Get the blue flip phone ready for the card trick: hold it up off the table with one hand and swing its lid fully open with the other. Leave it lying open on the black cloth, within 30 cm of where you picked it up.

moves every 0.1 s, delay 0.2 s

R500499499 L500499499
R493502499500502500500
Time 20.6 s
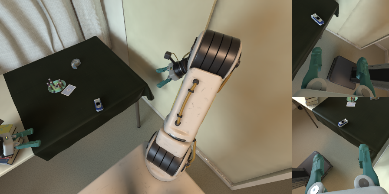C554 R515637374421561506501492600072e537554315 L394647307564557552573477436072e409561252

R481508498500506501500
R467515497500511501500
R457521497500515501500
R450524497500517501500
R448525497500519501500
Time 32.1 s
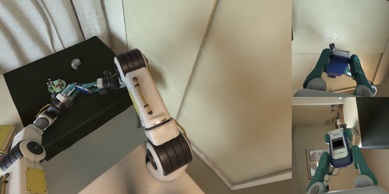C555 R425656374402515486511597523042e491583338 L413656378560475576491404475038e409623280

R501499500500499501500 L500498498
R502498502501496501500
R502499502501496501491
hold
R501499499
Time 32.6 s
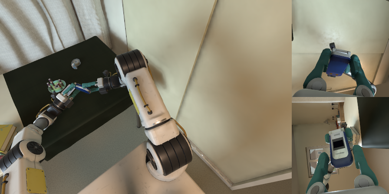C555 R425656374402514483510596524045e491584338 L413656378560475576491404475038e409623280

hold
R502498500500500500497
R503497504
R503496509500499500500
R503495513
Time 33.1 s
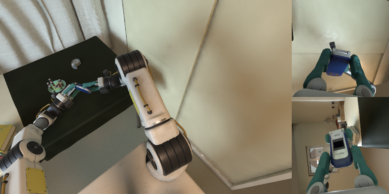C555 R425656375403514482509597524043e491585339 L413656378560475576491404475038e409623280

R502494518
R499493523500500500500
R493493526500499500500
R486493528
R478494525500500500500
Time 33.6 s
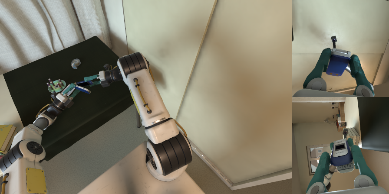C555 R426653384403514481509597524043e492589340 L413656378560475576491403475038e409623280

R472496521500500500500
R467498514500500500500
R466500506500500500500
R467502499500500500500
R471503493
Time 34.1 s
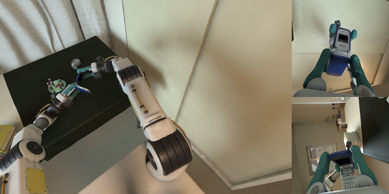C555 R413652396404514478509597524043e489604342 L413656378560475576491403476038e409623280

R476503489500500500500
R482503488
R487503488500500500490 L501498498
R492502490500500500490
R495501492500500500490
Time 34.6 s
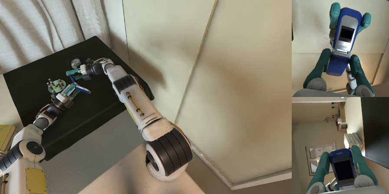C555 R400654393404515477509597524042e484614340 L413656378560475576491403475038e409623280

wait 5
L501498499500500500522
hold
hold
R501499497
hold
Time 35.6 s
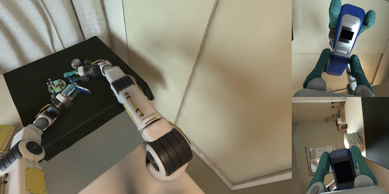C555 R398654391404515477509597524040e483614339 L413656378560475576491403476038e409623280

hold
L497500493
L489502483
R500500498502500499500 L481503473
R499504498505500498500 L475503466
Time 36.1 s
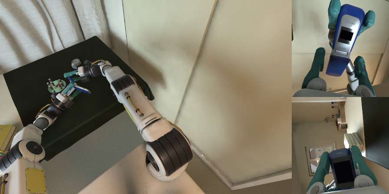C555 R398655391404515477509597524040e483614339 L413656377560475576491403476060e409623279

R498510498509501496500 L474499464e479489482
R497515498512501494500 L475495465
R496518499515501493500 L480491471
R496521499517501492500 L485490478
R497522500518502492500 L491492486
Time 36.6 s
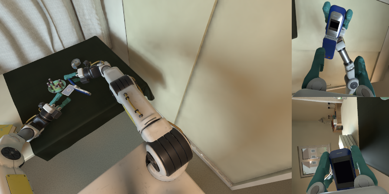C555 R397659391405522480514593535040e482613339 L401657362560475576491403476060e399616272

R497522499518502492500
R497523500518502491500
R497523500519501491500
R498522500519501491500
R498522500518501491500
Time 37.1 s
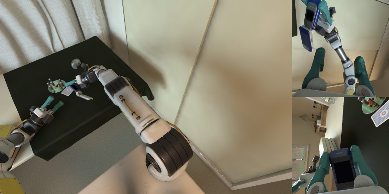C554 R394671391409540491526574562040e477612336 L396654356560475576491403476060e396612269

R498521500518502491500
R499522500518502492500
R499522500518502492500
R500523500518501491500
R500522500519501491500
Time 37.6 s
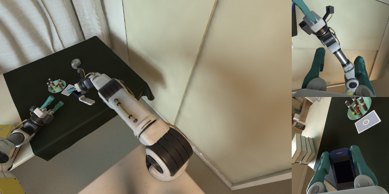C554 R393683392416553509537545581040e473612332 L396655356560475576491403476060e396612269

R501522500519502492500e497508496
R501521500517502493500
R501521500514502494500
R501520499510501495500
R502518498
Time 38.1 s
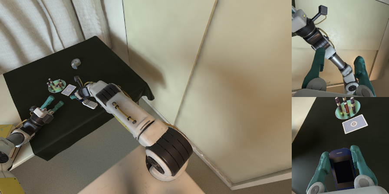C554 R392695393424559529543511590040e471616330 L396654356560475576491403475060e396612269

R502514499
R502511499
R502506499501500500500
hold
hold
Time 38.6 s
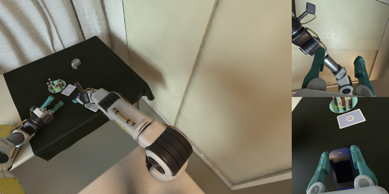C554 R392705393427559534544501590040e471626328 L396654356560475576491403476060e396612269

R501499498
L501499499
hold
R502499498500500501525
hold
hold
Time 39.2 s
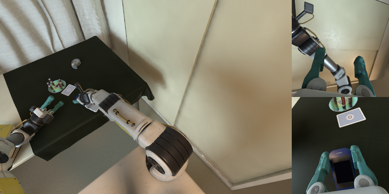C554 R392706393427559535543500590040e471627328 L396654356560475576491403475060e396612269

hold
R501498499
hold
R502493499
R504483498
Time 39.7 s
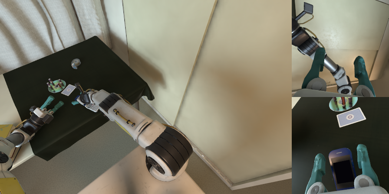C554 R392706393427559535543501590066e471627328 L396654356560475576491403475060e396612269

R508473496
R511464493
R514463492500500500500
R515465492
R514472492
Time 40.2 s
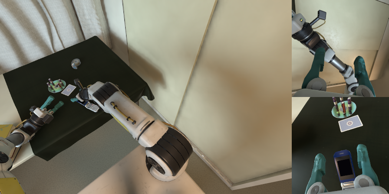C554 R395694392427558535544500590066e469612329 L396654356560475576491404475060e396612269

R512478493
R508486495
R504493497
hold
hold
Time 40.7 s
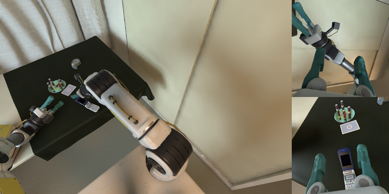C554 R401683389427558535544500590066e469595327 L396654356560475576491404475060e396612269

hold
hold
hold
hold
hold
